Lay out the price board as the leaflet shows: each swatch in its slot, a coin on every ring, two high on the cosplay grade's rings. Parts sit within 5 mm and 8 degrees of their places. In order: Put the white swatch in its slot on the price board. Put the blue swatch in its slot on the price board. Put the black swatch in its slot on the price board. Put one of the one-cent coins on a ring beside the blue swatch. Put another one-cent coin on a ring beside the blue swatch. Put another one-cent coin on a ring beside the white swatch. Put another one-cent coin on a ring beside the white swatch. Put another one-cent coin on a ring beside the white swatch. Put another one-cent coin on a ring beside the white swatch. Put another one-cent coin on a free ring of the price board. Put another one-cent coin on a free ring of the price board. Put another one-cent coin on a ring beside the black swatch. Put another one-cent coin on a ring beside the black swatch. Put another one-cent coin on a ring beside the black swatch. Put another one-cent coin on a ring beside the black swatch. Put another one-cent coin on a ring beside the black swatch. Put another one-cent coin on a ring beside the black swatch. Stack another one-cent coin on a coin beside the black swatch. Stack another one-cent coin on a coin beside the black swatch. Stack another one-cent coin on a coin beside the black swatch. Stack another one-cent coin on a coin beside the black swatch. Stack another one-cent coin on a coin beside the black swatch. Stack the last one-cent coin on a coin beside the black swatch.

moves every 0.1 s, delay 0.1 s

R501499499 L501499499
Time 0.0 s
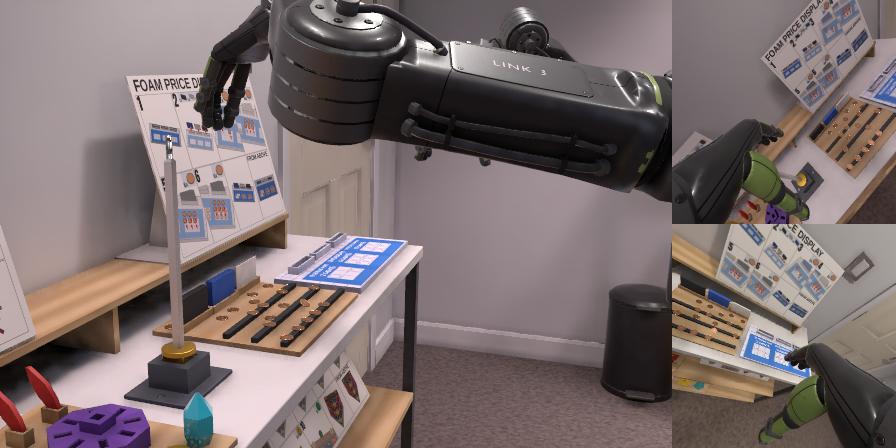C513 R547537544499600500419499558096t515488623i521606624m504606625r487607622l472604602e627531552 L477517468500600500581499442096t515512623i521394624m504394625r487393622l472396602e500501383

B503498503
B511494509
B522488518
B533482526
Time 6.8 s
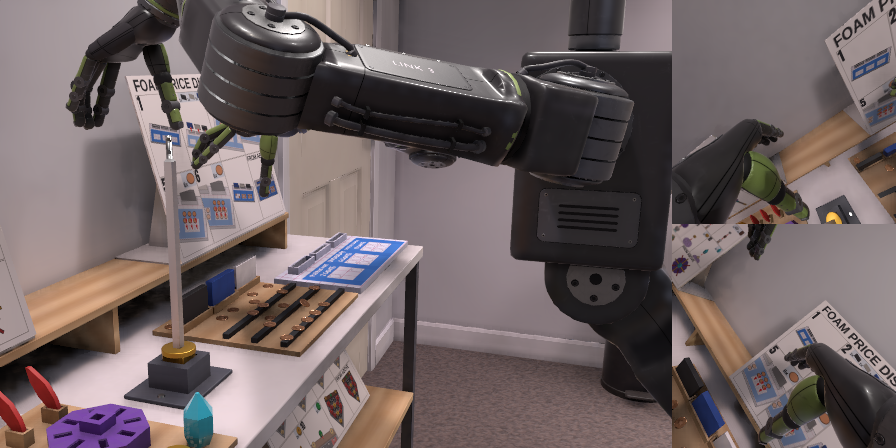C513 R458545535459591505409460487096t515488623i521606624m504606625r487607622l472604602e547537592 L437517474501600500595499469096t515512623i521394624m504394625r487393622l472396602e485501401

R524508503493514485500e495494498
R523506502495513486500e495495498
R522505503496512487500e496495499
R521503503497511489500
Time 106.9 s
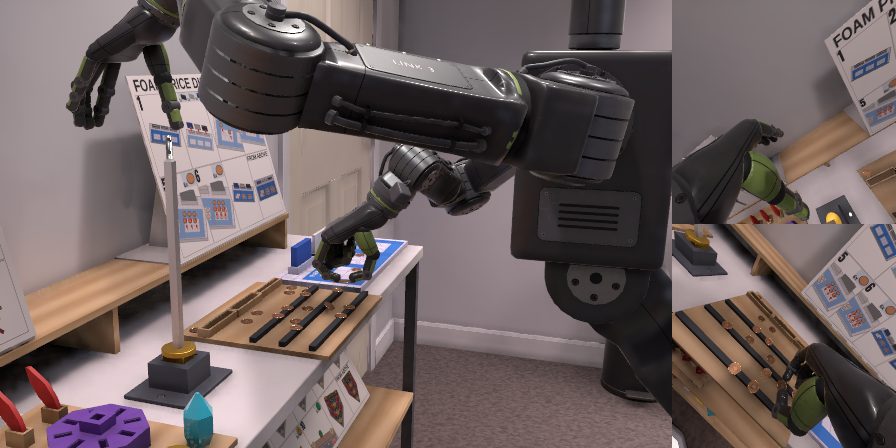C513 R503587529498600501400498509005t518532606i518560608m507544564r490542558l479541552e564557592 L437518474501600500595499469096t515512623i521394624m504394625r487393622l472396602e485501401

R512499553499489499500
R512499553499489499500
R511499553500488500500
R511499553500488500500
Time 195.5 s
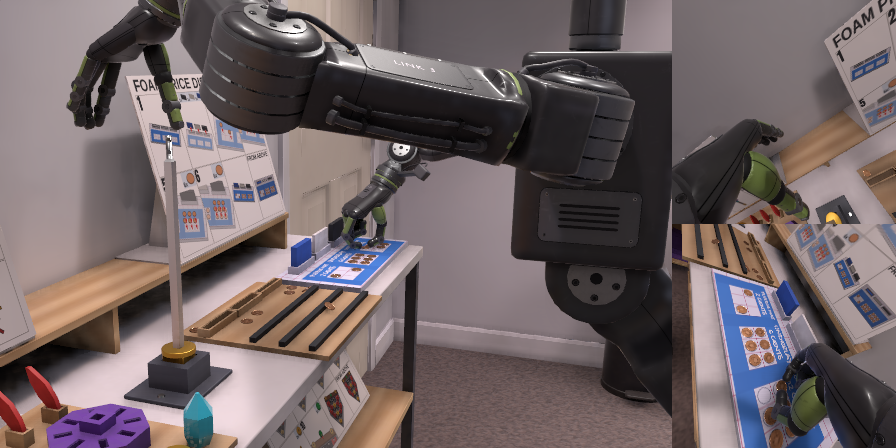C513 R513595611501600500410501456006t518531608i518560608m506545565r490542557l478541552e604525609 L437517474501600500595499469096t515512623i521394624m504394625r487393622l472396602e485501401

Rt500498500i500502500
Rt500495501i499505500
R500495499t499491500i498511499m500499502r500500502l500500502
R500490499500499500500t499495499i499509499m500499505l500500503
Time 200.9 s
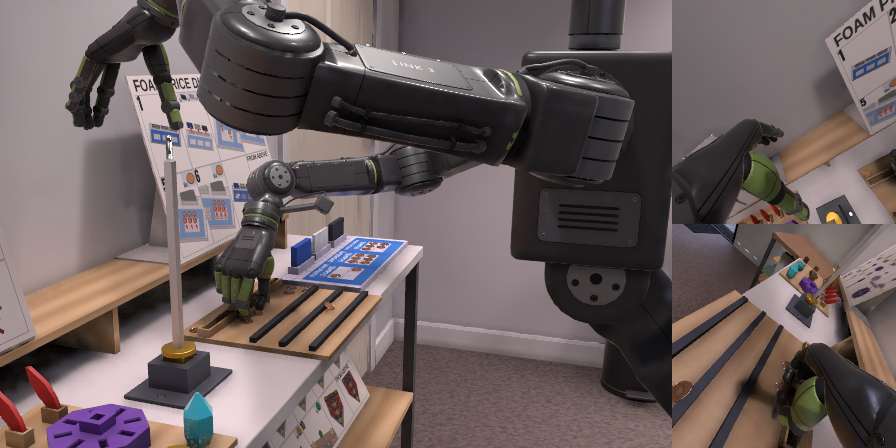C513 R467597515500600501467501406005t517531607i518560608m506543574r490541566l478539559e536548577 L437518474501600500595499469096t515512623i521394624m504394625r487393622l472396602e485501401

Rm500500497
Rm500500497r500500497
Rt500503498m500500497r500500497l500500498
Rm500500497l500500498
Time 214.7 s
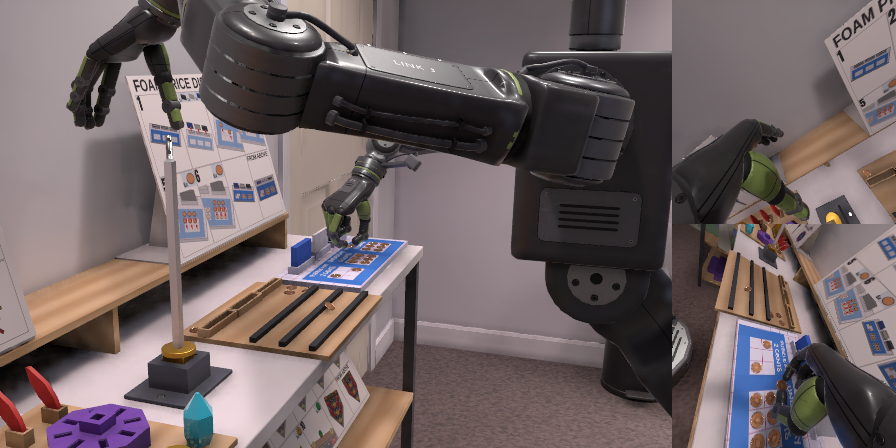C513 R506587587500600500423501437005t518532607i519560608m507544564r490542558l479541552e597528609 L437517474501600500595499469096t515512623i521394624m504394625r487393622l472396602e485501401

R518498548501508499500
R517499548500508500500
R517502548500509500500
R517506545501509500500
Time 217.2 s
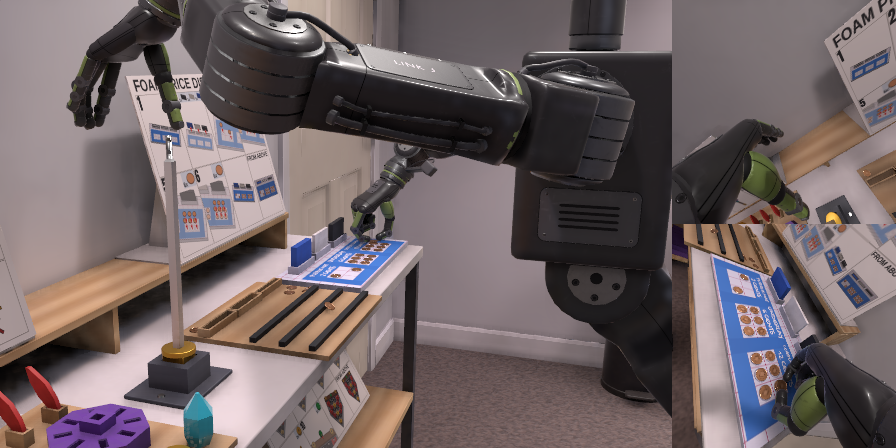C513 R519595623501600501410501456006t518532607i518560608m507544564r490542557l479541552e605524609 L437517474501600500595499469096t515512623i521394624m504394625r487393622l472396602e485501401

hold
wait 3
R501499499501500499500t500502499i501498499
R501501498t500500499i500499500
Rt500498500i500502500
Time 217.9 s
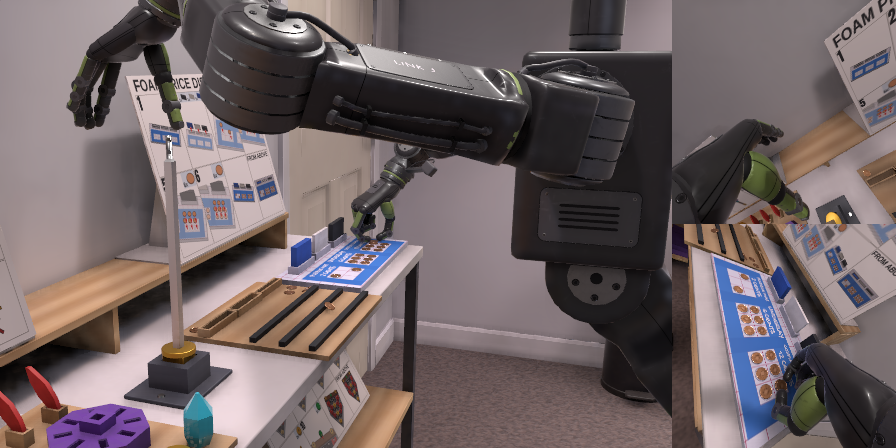C513 R519595623501600501410502457006t518532607i518560608m507544564r490543557l479541552e605524609 L437517474501600500595499469096t515512623i521394624m504394625r487393622l472396602e485501401

R500499499t500495500i499505500
R500494499t500491501i499510499m500500503r500500502l500500502
R500490498t499494501i499508500m500499506r500498504
R500484496500498500500t499497500m500500506r500499504l500498505
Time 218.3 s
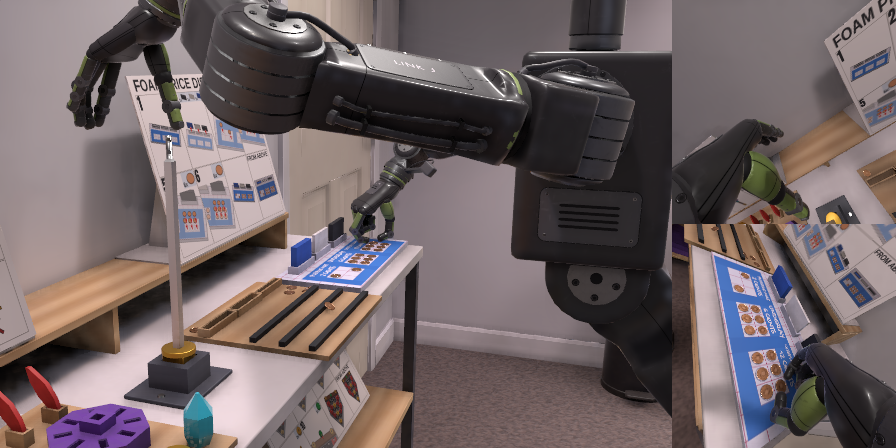C513 R519595623502600501410502456013t518527607i517565608m507544565r490543558l478541552e605524609 L437517474501600500595499469096t515512623i521394624m504394625r487393622l472396602e485501401

R497480490500496500500t499500499i500501500m500500506r499501504
R490482474500494500500m500500504r500501503l500500503
R485488458500493500500m500500503r500500502l501500502
R481494450500492500500e492503501
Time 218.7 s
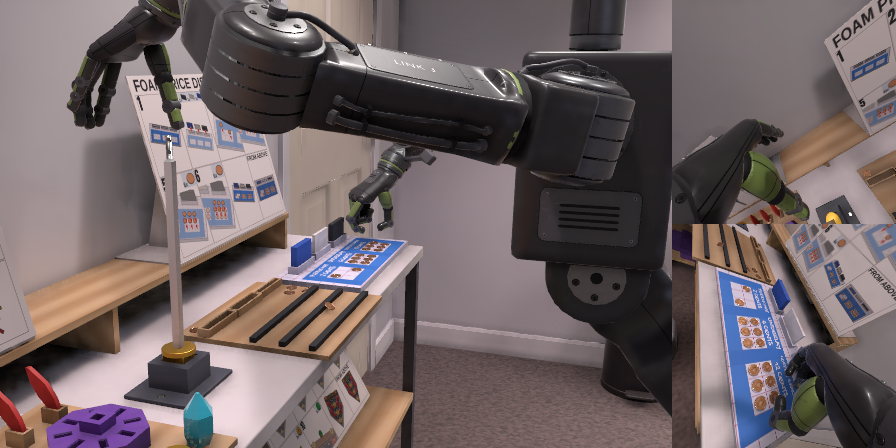C513 R517588618502600501412502452018t517524607i517570608m507544572r490542563l478539557e605523609 L437517474500600500595499469096t515512623i521394624m504394625r487393622l472396602e485501401

R480497448500492501500r500499501l500500501e485504502
R480498448499492500500r500499501l500500501e484510501
R481499448499492500500m500500501r500499501l500500501e480515500
R481500448500492500500r500499501e478513500
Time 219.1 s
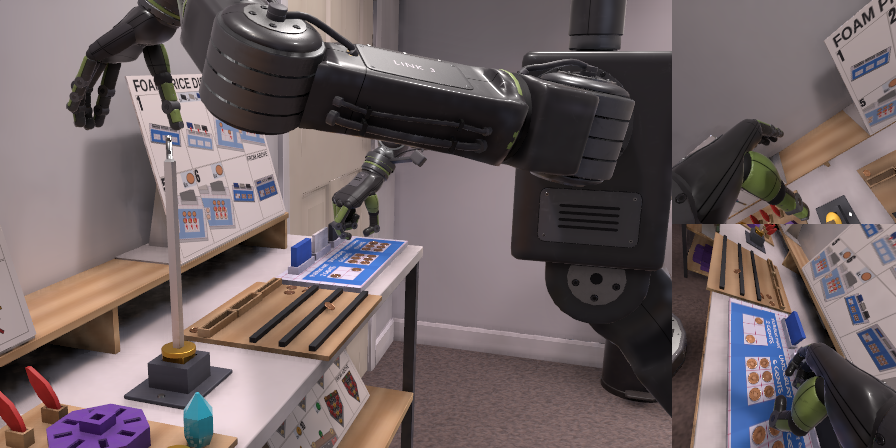C513 R508587596501600501419502442018t517524606i517570608m507544574r490541564l478539559e600525610 L437518474501600500595499469096t515512623i521394624m504394625r487393622l472396602e485501401

R481499448500492500500r500499501e474513499
R480499448500492500500
R479499448499492501500r500500501
R477499449499492501500
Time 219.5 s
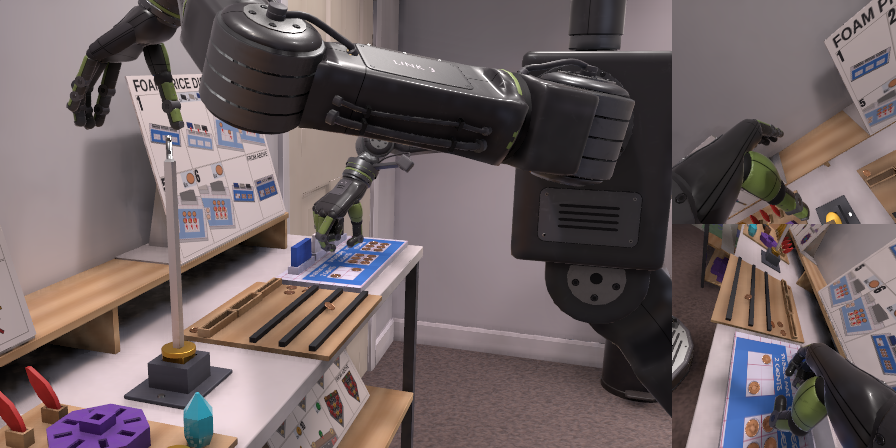C513 R500587574501600502426502432018t517524606i517570608m507544574r490540566l479539559e588532609 L437517474500600500595499469096t515512623i521394624m504394625r487393622l472396602e485501401

R476499450500492500500
R475499451500492500500
R473499453500492501500
R471500454500492501500e454509480
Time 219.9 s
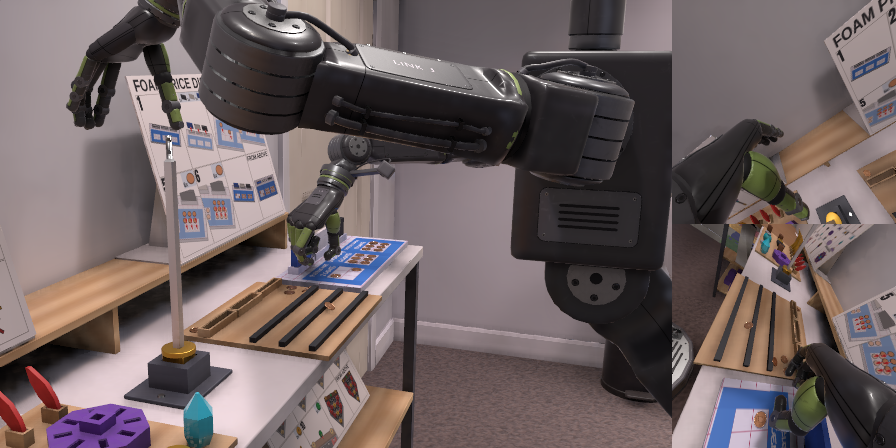C513 R490587552501600501435501424018t517524606i517570608m507544574r490540566l479539559e571539604 L437517474501600500595499469096t515512623i521394624m504394625r487393622l472396602e485501401

R470499454500492500500
R468499456500493500500
R467500457500493501500
R466499458500492501500
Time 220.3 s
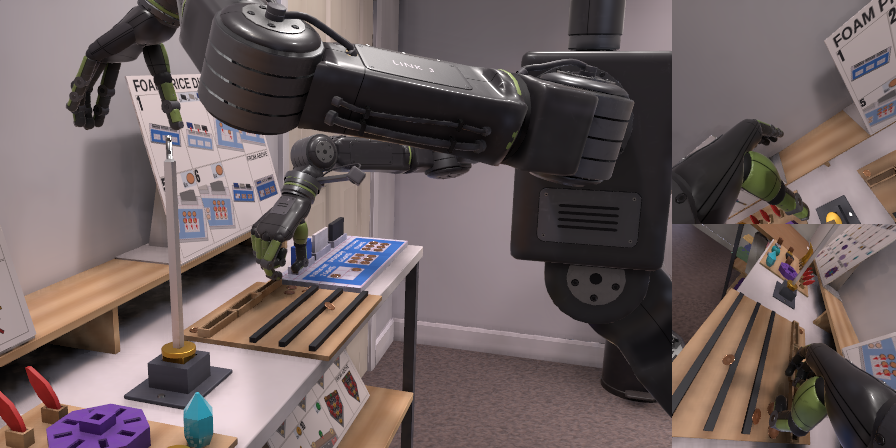C513 R476588532501600501445502417018t517524606i517570608m507544574r490540566l479539559e551543593 L437517474501600500595499469096t515512623i521394624m504394625r487393622l472396602e485501401

R466499458500492501500
R465499459499492501500
R465500459499492501500
R465503460500492501500
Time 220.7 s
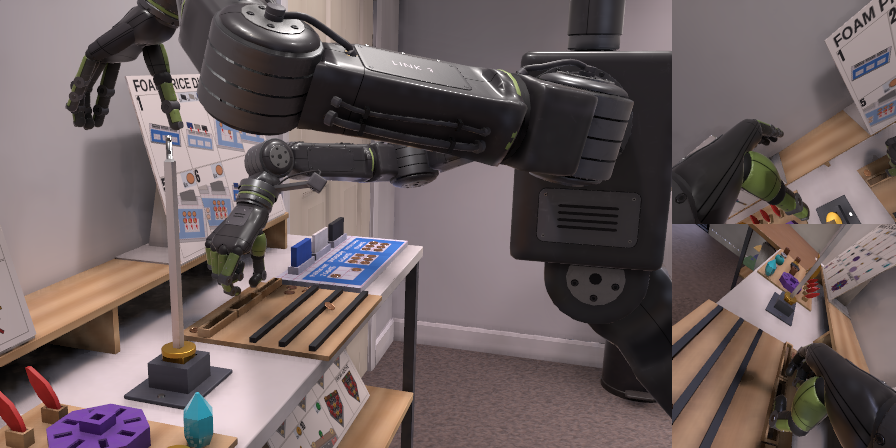C513 R461588513501600501455501411018t517524606i517570607m507544574r490540566l479539559e533544575 L437518474501600500595499469096t515512623i521394624m504394625r487393622l472396602e485501401

R468507463500493501500
R479511475500495502500
R490514488500497502500
R497513498500498501500
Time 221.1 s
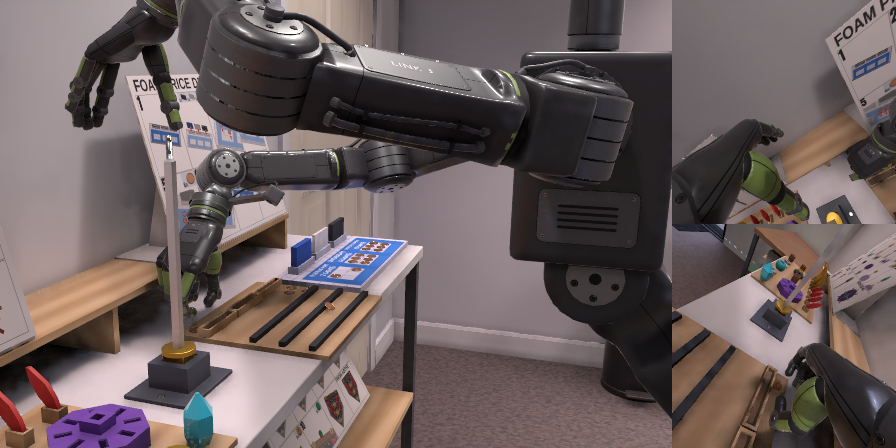C513 R448591498501600501465501406018t517524606i517570608m507544574r490540566l479539559e521542554 L436518474501600500595499469096t515512623i521394624m504394625r487393622l472396602e485501401

R500509501
hold
hold
hold
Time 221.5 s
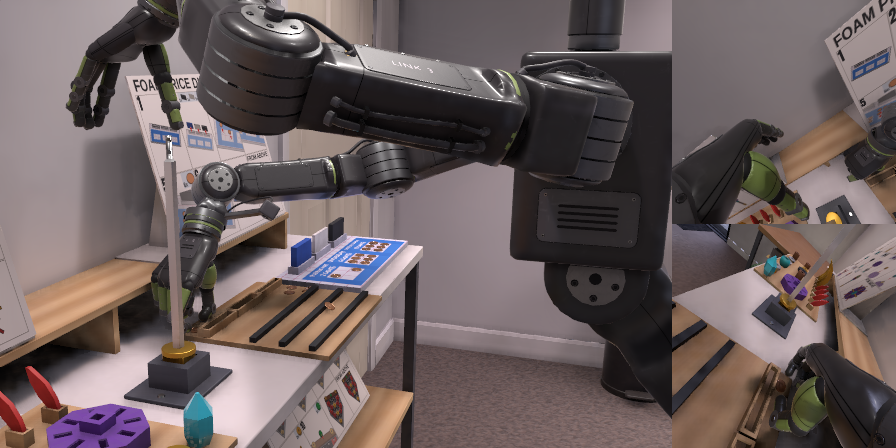C513 R447596497500600501467501406018t517524606i517570608m507544574r490540566l479539559e521544551 L437517474501600500595499469096t515512623i521394624m504394625r487393622l472396602e485501401

hold
hold
hold
R502499500
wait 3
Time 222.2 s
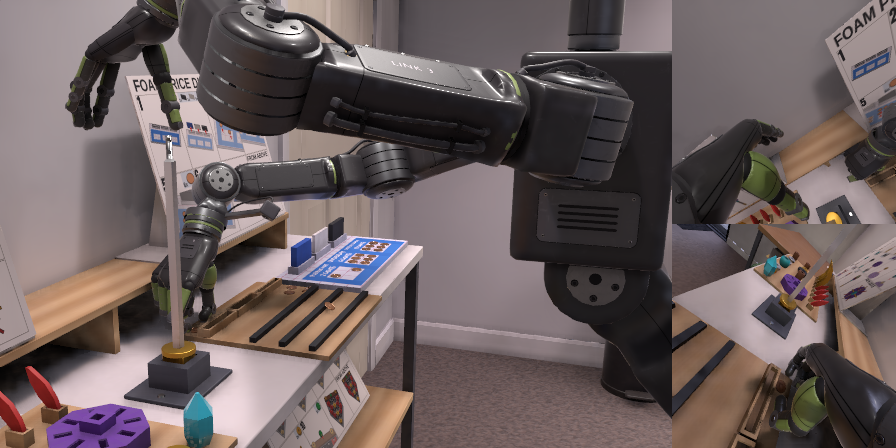C513 R447596497500600501467501406018t517524606i517570608m507544574r490540566l479539559e521544551 L437518474501600500595499469096t515512623i521394624m504394625r487393622l472396602e485501401

hold
R501499501
R502499502
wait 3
R500502499t500505500i500495500
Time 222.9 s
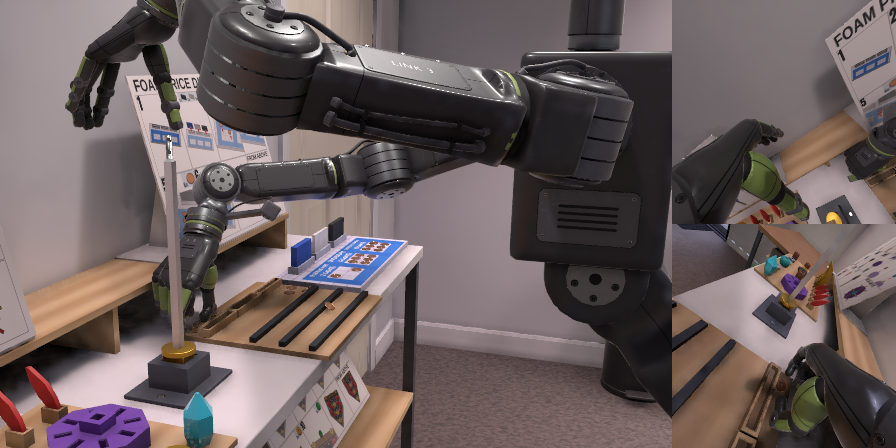C513 R447596497500600501467501406018t517524606i517570608m507544574r490540566l479539559e521544551 L437518474501600500595499469096t515512623i521394624m504394625r487393622l472396602e485501401

R500504498
R500503499t501504500
Rt501502500i501495500
hold
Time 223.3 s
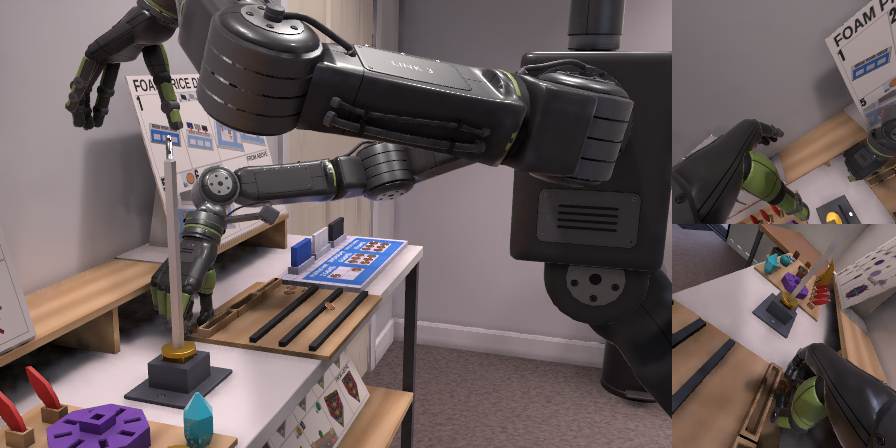C513 R447597496500600501467501406011t517528606i518565607m507544574r490540566l479539559e521544550 L437518474501600500595499469096t515512623i521394624m504394625r487393622l472396602e485501401

Rt500502500i501496501
Rt500503500i500495500
Rt500503500
R502500501t500503500i500495500
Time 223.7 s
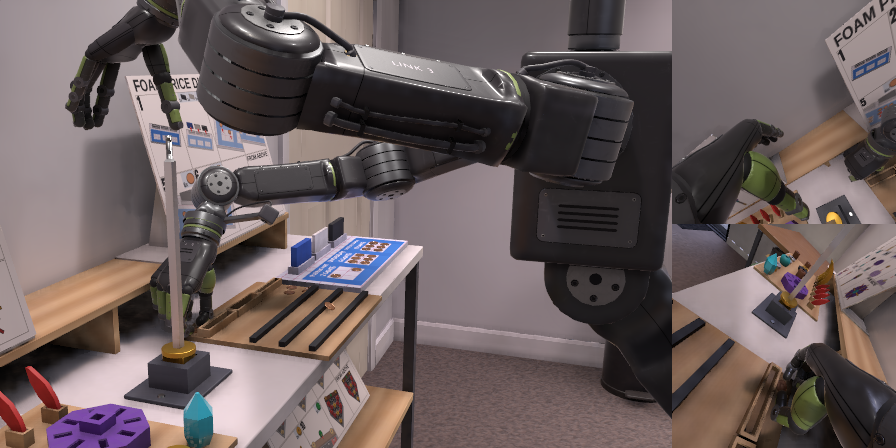C513 R447597496500600501467501406007t518531607i518561608m507544574r490540566l479539559e521544550 L437518474501600500595499469096t515512623i521394624m504394625r487393622l472396602e485501401

Rt500501499i500499499
Rt500503498i501496498m500500497r500500497l500500498
Rl501500497
Rt500504498i501495498m500500497r500500497
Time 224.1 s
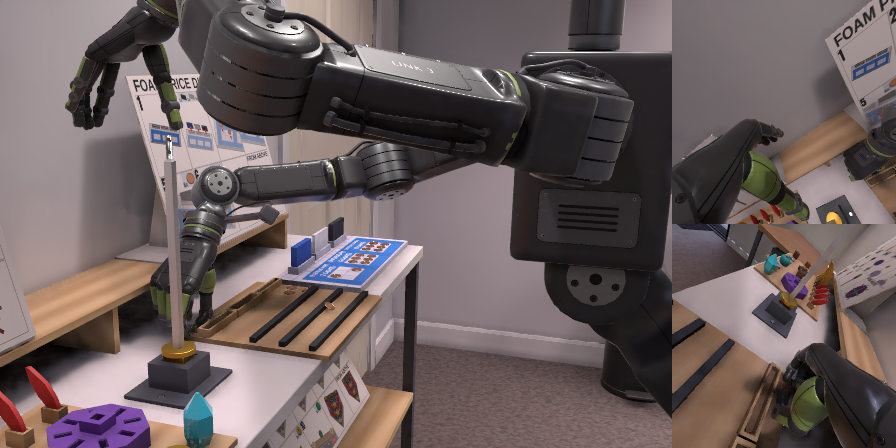C513 R447597496500600501467501406006t518531607i518560608m507544574r490540566l479539559e521544550 L437518474501600500595499469096t515512623i521394624m504394625r487393622l472396602e485501401

Rm500500497r500500497l501501497
Rm500500497r500500497
R502499501m500500497r500500497l500500498
R502496501m500500497r500500497l500500498e499495502
